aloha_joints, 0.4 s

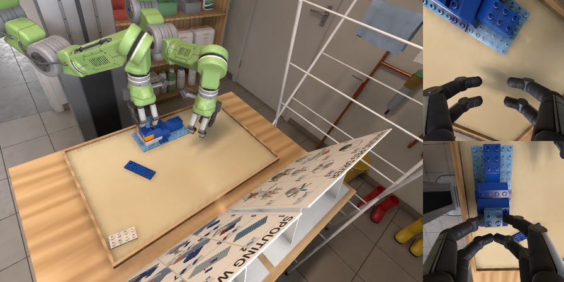R joints -34 -23 76 66 106 164 139, 393 11 941, 0 0 -100, 100 1 0, 29, tips 18 -22 147, 18 23 147, -18 7 142, -18 -7 141. L joints -2 -19 81 45 128 138 70, 496 180 911, 0 -1 -100, -50 87 -1, 38, tips 18 29 131, 18 -26 130, -18 -26 130, -18 26 130. Torso joints 722. Base. Camera 920 -207 1448, -48 51 -71, 61 78 15
[-0.040, -0.325, 1.422, 0.785, 2.238, 2.401, 1.222, 0.30, 0.018, 0.029, 0.131, 0.018, -0.026, 0.130, -0.018, -0.026, 0.130, -0.018, 0.026, 0.130, -0.589, -0.410, 1.325, 1.150, 1.845, 2.864, 2.424, 0.23, 0.018, -0.022, 0.147, 0.018, 0.023, 0.147, -0.018, 0.007, 0.142, -0.018, -0.007, 0.141, 0.722, 0.000, 0.000, 0.000]

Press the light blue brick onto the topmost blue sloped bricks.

[-0.040, -0.316, 1.385, 0.821, 2.230, 2.413, 1.213, 0.31, 0.018, 0.028, 0.131, 0.018, -0.028, 0.130, -0.018, -0.028, 0.130, -0.018, 0.028, 0.130, -0.591, -0.439, 1.405, 1.086, 1.882, 2.821, 2.466, 0.36, 0.018, -0.033, 0.147, 0.018, 0.033, 0.147, -0.018, 0.024, 0.145, -0.018, -0.024, 0.144, 0.726, 0.000, 0.000, 0.000]
